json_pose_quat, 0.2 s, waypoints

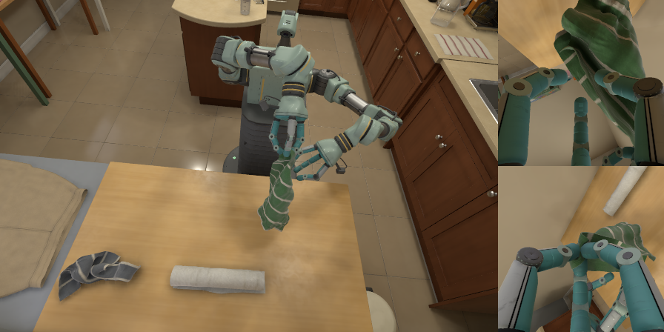R 652 -2 1283, 76 0 -64, -64 0 -76, 2, tips 0 -9 143, 8 3 142, -9 4 143. L 607 61 1143, 33 -75 -57, 92 40 0, 37, tips 0 27 146, 23 -13 147, -23 -13 147. Base. Camera 1111 -108 1848, -58 1 -82, -8 99 7
{"right": {"position": [0.652, -0.002, 1.283], "rotation": [0.299, -0.642, 0.640, -0.297], "gripper": 0.002, "thumb": [0.000, -0.009, 0.143], "index": [0.008, 0.003, 0.142], "middle": [-0.009, 0.004, 0.143]}, "left": {"position": [0.607, 0.061, 1.143], "rotation": [0.386, 0.487, 0.741, -0.253], "gripper": 0.037, "thumb": [0.000, 0.027, 0.146], "index": [0.023, -0.013, 0.147], "middle": [-0.023, -0.013, 0.147]}, "base": [0.000, 0.000, 0.000]}

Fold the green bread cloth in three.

{"right": {"gripper": 0.011, "thumb": [0.000, 0.007, 0.132], "index": [-0.014, -0.008, 0.126], "middle": [0.015, -0.009, 0.125]}, "left": {"position": [0.607, 0.060, 1.142], "gripper": 0.038, "thumb": [0.000, 0.027, 0.147], "index": [0.024, -0.014, 0.147]}}
